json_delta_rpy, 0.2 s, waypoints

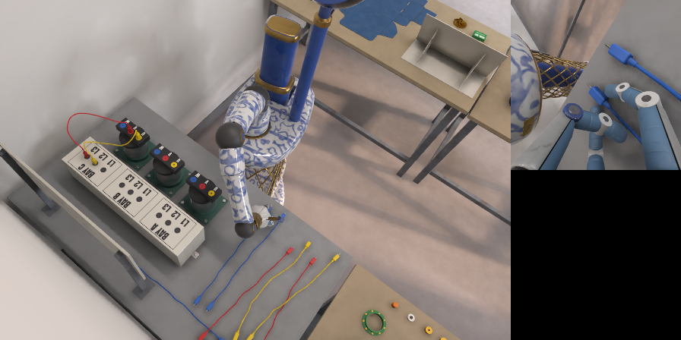R 363 216 20, -69 12 -71, 70 -12 -70, 33, tips 0 28 102, 20 11 146, -19 11 146. Base. Camera 1003 319 1488, -47 -13 -87, -42 91 8

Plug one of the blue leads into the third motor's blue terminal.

{"arm": {"position": {"x": 0.7, "y": 0.2, "z": 0.7}, "grip": 0.04, "thumb": {"thumb_x": 0.0, "thumb_y": -0.1, "thumb_z": 0.1}, "index": {"index_x": -15.4, "index_y": -8.1, "index_z": -6.6}, "middle": {"middle_x": 14.9, "middle_y": -8.1, "middle_z": -6.7}}, "base": {"forward": -0.1, "left": -0.4, "turn_left": 0.0}}
